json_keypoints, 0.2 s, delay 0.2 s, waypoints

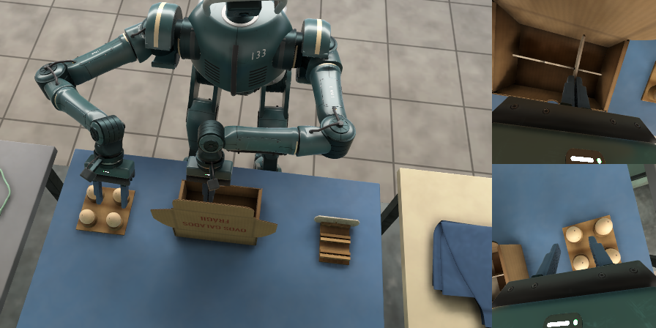R 525 -270 89, 49 -2 -87, -4 -100 0, 55. L 476 -27 71, 33 -2 -94, 0 -100 2, 2. Base. Camera 959 85 1189, -47 -2 -88, -11 99 4
{"right": {"points": [466.8, -267.2, 194.0, 526.8, -232.8, 89.1, 523.5, -307.4, 89.3]}, "left": {"points": [436.4, -25.3, 183.9, 476.3, -38.2, 71.0, 476.3, -16.0, 70.6]}, "base": [0.0, 0.0, 0.000]}

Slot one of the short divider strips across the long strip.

{"right": {"points": [466.8, -267.3, 194.0, 526.8, -232.9, 89.0, 523.5, -307.4, 89.3]}, "left": {"points": [436.7, -26.0, 164.9, 477.0, -39.5, 52.1, 477.1, -15.6, 51.7]}, "base": [0.1, -0.1, 0.000]}
